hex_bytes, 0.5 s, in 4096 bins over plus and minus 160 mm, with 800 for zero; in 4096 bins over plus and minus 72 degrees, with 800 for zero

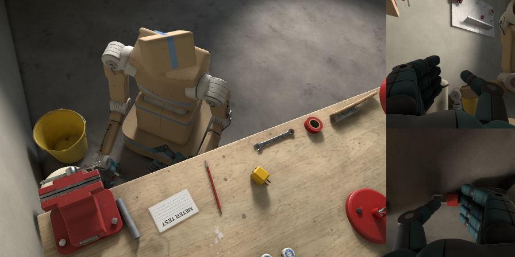R -303 1661 597, 4 100 7, -51 9 -86, 50, tips 0 -39 181, 43 36 183, 14 36 183, -14 36 183, -43 36 183. L -30 1250 542, -90 -44 0, 0 0 100, 50, tips 0 39 180, 43 -36 184, 14 -36 184, -14 -36 184, -43 -36 184. Camera 1707, 11 86 50, 99 -13 0

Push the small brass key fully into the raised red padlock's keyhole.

7F0803862800800800AE0800800800800800800800800800800800800800800800800800800800800800AEE800800800800800800800800800800800800800800800
